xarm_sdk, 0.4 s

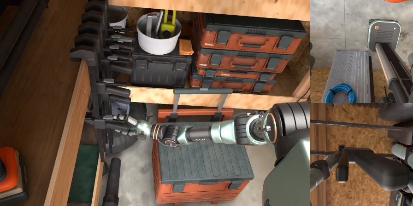R 472 -569 944, 96 -27 -9, -12 -11 -99, 74, tips 0 -42 144, 12 49 147, -12 48 147. L 307 326 1336, 0 0 -100, 0 -100 0, 126, tips 0 75 145, 12 -74 147, -12 -74 147. Camera 389 95 1901, -5 -63 -77, -100 -1 8
right.set_servo_cartesian([472.3, -569.1, 944.0, -95.0, -8.0, -105.1])
right.set_gripper_position(497)
right.move_thumb(0.0, -42.5, 144.1)
right.move_index(11.5, 49.1, 146.5)
right.move_middle(-11.5, 47.6, 146.8)
left.set_servo_cartesian([307.0, 326.5, 1335.5, 180.0, -0.2, 0.1])
left.set_gripper_position(850)
left.move_thumb(0.0, 75.2, 145.4)
left.move_index(11.5, -74.1, 146.5)
left.move_middle(-11.5, -74.1, 146.5)

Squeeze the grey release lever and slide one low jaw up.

right.set_servo_cartesian([490.4, -569.3, 954.6, -96.7, -8.8, -104.8])
right.set_gripper_position(541)
right.move_thumb(0.0, -51.1, 147.2)
right.move_index(11.5, 46.1, 146.9)
right.move_middle(-11.5, 47.5, 146.8)
left.set_servo_cartesian([311.9, 325.3, 1334.6, 180.0, 0.0, 0.1])
